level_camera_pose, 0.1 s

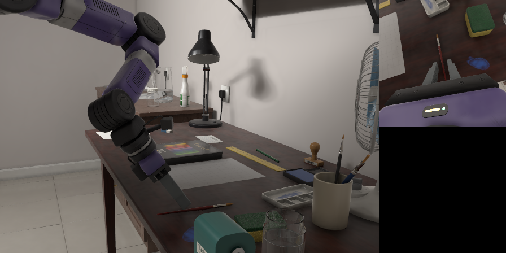R -18 342 811, 55 82 16, 29 0 -96, 28. Camera 375, 0 21 98, 100 0 0
R496585453555582516529500404028

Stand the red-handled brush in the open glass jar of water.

R496588454
